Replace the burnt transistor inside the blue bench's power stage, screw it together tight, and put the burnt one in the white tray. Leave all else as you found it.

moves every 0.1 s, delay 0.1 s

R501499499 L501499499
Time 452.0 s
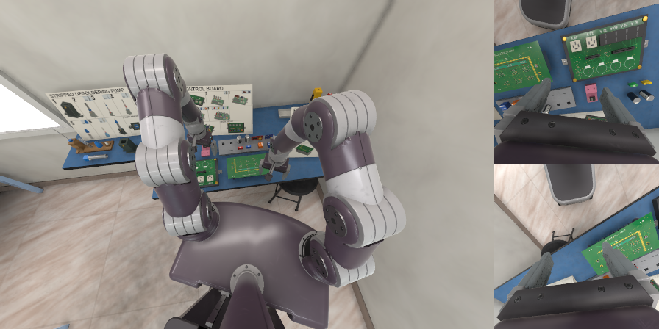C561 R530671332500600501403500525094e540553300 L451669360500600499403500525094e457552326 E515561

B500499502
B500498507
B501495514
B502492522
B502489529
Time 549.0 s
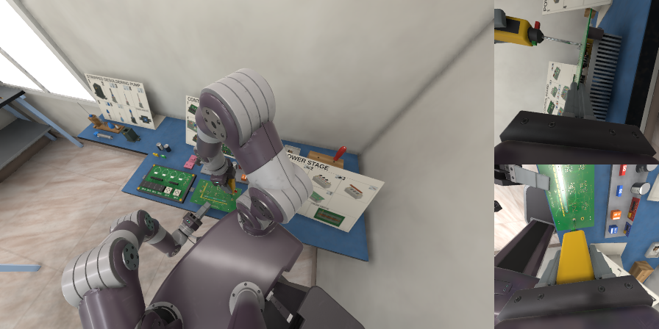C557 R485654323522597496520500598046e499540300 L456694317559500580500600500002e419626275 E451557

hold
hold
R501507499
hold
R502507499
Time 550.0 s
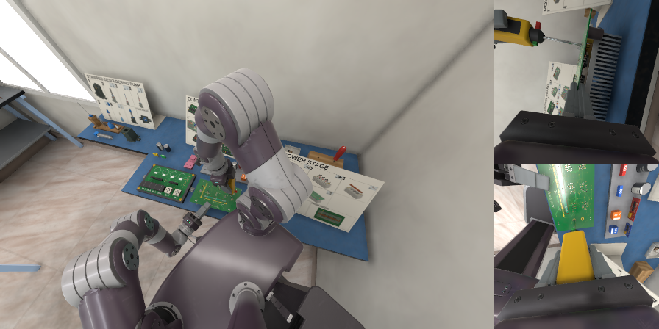C557 R484655323522597496520500598046e498540300 L456694317559500580500600500002e419626275 E451557

hold
R502506499
hold
hold
hold
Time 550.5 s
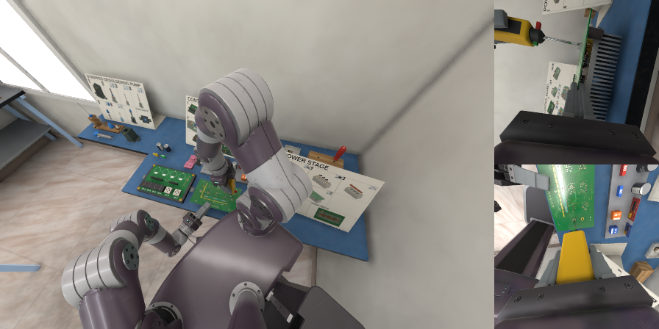C557 R485655323522597496520500598046e498540300 L456694317559500580500600500002e419626275 E451557

R501506499
hold
hold
hold
R502506499
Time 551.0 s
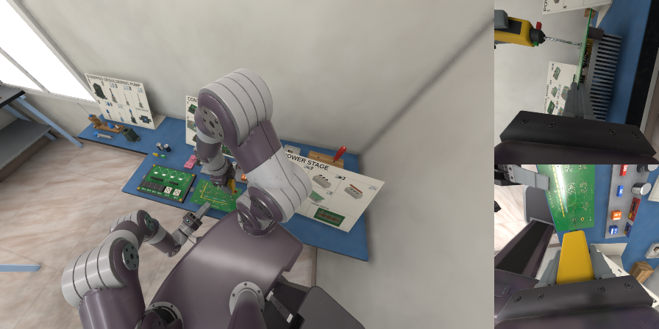C557 R484655323522597496520500598046e498540300 L456694317559500580500600500002e419626275 E451557

hold
hold
hold
hold
hold
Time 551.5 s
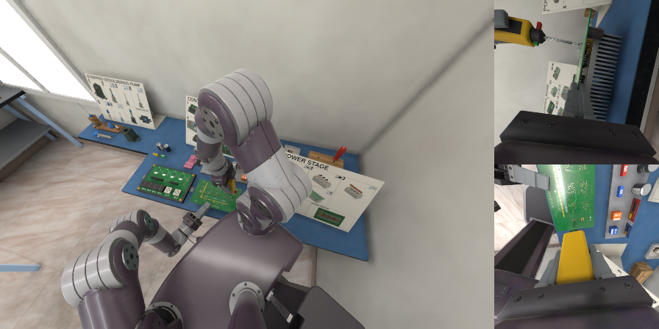C557 R485655323522597496519500598046e498540300 L456694317559500580500600500002e419625275 E451557

hold
hold
hold
hold
hold
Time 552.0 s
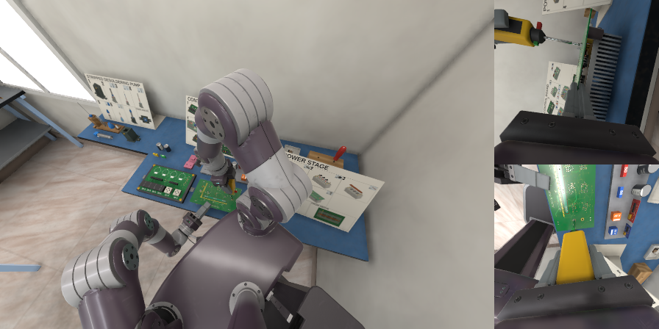C557 R485655323522598496518500598046e498540300 L456694317559500580500600500002e419626275 E451557

hold
hold
R501505499
hold
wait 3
R501502499
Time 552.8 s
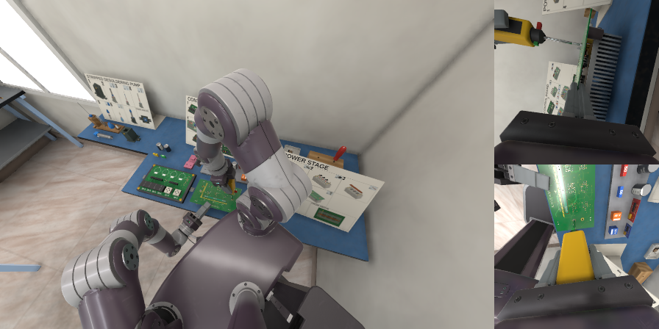C557 R485655323522597496519500598046e498540300 L456694317559500580500600500002e419625275 E451557

R501499499
R501498499500499500500e498497502
R501498499500497500500
R501498499500496500500
R501495499500496500500
R501485499
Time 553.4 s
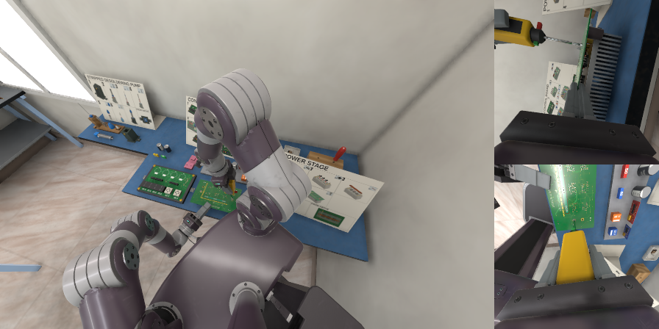C557 R485656323522598497515500599046e497540300 L457695317559500580500600500002e420626274 E451557

R499476499500498499500
R495474500500498500500
R488478503500497500500
R477486507500495500500
R465494510500493500500
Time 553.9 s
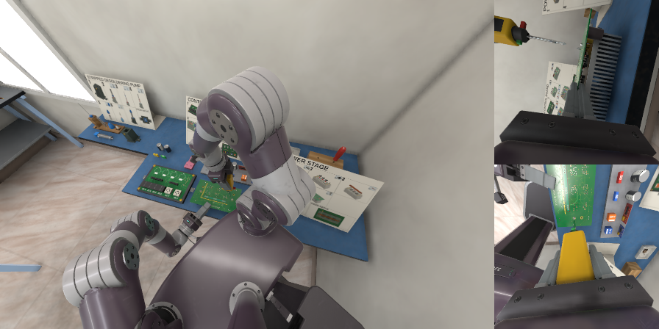C557 R483646323522598498511500599046e502537295 L456695317559500580500600500002e419626274 E451557

R456498512500492500500
R451499514500491500500
R450500514500490501500
R451501514500490501500
R458502512500491501500
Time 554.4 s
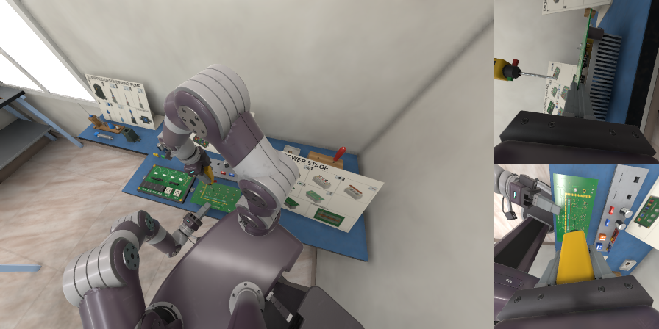C557 R460645330523597501496500600046e488540302 L457695317559500580500600500002e420626274 E451557

R467504509500493501500
R480511505
R489515503501498501500
R496511501
hold
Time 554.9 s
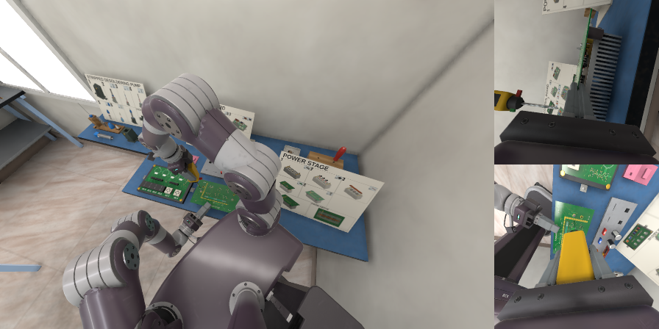C557 R445649334523597503485500599046e476546307 L457695317559500581500600500002e420626274 E451557

hold
hold
hold
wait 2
R500504498
R499509497
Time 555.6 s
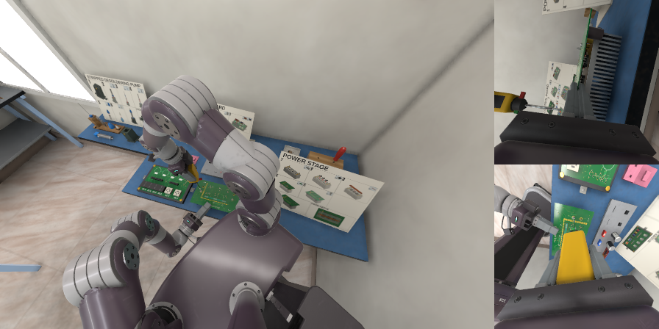C557 R445651334522597503485500599046e476547307 L457695317559500581500600500002e420626274 E451557

R500510498
R500508499
R500507499
R501507499
R501507499
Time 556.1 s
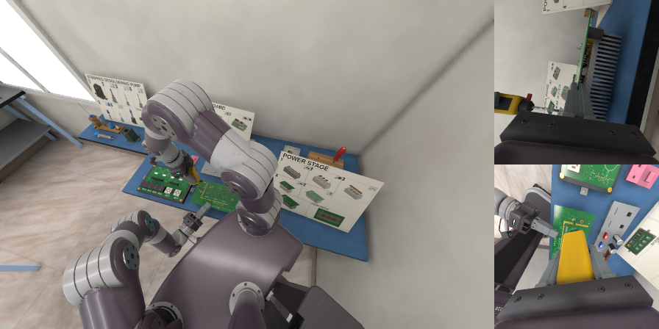C557 R444655334522597504485500599046e473549309 L457695317559500580500600500002e420626274 E451557

hold
R502507499
hold
hold
hold
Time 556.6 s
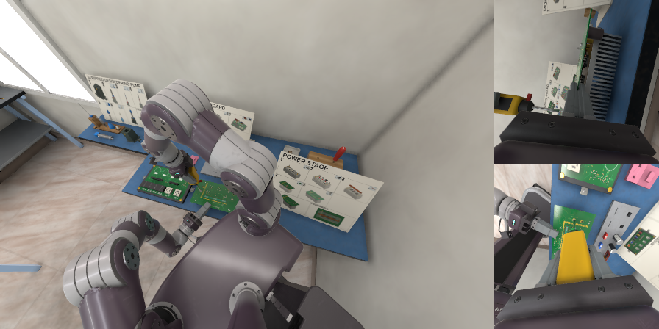C557 R444655334522597504485500599046e473549309 L456695317559500580500600500002e419627275 E451557

R502507499
hold
hold
R501507499
hold
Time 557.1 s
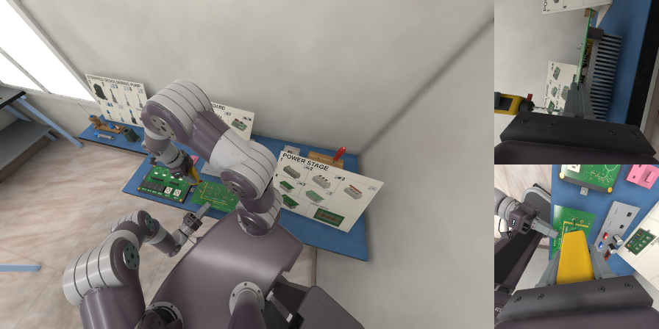C557 R444655334522597504485500599046e473549309 L456695317559500580500600500002e419627275 E451557

R502507499
R502507499
hold
hold
hold
